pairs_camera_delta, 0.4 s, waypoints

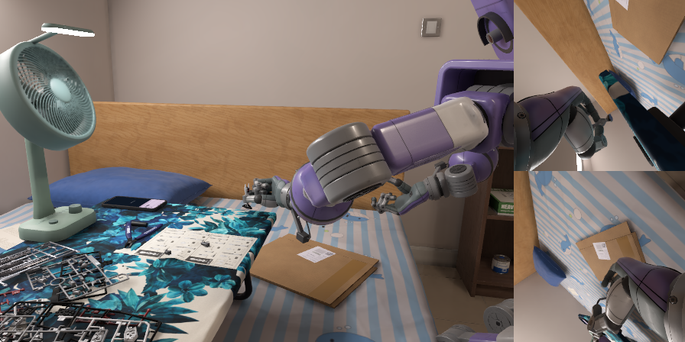R 324 55 1131, -95 -29 9, -23 88 43, 23, tips 17 21 107, 17 73 108, 6 43 74, -10 40 66. L -35 60 999, -97 2 24, -23 21 -95, 0, tips 17 -35 106, 19 -56 107, 7 -45 63, -10 -43 56. Camera 563, 1 -97 -24

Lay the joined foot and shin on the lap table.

R: position x=+0 y=+0 z=+0 thumb thumb_x=+0 thumb_y=+0 thumb_z=+0 index index_x=+0 index_y=+0 index_z=+0 middle middle_x=+0 middle_y=+0 middle_z=+0 ring ring_x=+0 ring_y=+0 ring_z=+0 | L: position x=-4 y=+9 z=+3 rotation rx=+0.1 ry=-0.2 rz=+0.0 thumb thumb_x=+1 thumb_y=-4 thumb_z=-2 index index_x=+1 index_y=+4 index_z=-2 middle middle_x=+0 middle_y=+0 middle_z=+0 ring ring_x=-1 ring_y=+0 ring_z=-1
